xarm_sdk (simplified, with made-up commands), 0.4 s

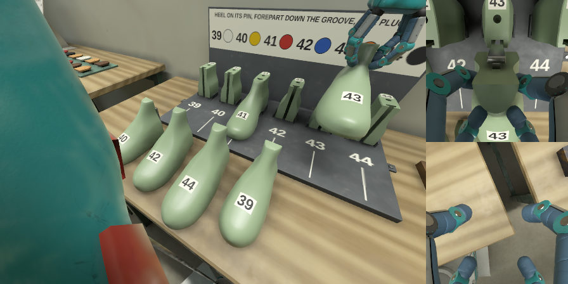R 384 -324 225, 31 -1 -95, -72 -66 -23, 65, tips 0 -40 123, 39 0 123, 0 39 123, -39 0 123. L 576 137 223, 7 4 -100, 90 -44 5, 35, tips 0 26 122, 28 0 122, 0 -23 122, -23 0 122. Base. Head 51 43. Camera 129 65 312, 46 57 -68, 78 -63 0
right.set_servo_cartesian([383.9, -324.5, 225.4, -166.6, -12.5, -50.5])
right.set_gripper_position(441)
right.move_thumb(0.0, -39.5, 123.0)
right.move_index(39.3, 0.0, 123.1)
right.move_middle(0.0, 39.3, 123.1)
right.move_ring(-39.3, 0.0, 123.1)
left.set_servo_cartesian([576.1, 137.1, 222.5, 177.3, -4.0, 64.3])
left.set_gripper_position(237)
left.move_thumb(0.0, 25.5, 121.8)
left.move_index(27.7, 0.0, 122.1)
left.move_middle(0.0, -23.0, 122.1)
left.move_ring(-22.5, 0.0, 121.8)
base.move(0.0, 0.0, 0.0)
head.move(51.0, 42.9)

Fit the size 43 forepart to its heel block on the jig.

right.set_servo_cartesian([383.6, -324.6, 225.4, -166.6, -12.5, -50.5])
right.set_gripper_position(445)
right.move_thumb(0.0, -39.4, 123.0)
right.move_index(39.6, 0.0, 123.1)
right.move_middle(0.0, 39.6, 123.1)
right.move_ring(-39.6, 0.0, 123.1)
left.set_servo_cartesian([576.9, 137.2, 214.4, 177.4, -3.5, 64.2])
left.set_gripper_position(138)
left.move_thumb(0.0, -1.3, 106.1)
left.move_index(-11.3, 0.0, 96.2)
left.move_middle(0.0, 12.0, 97.1)
left.move_ring(11.5, 0.0, 97.8)
base.move(0.1, 0.0, 0.0)
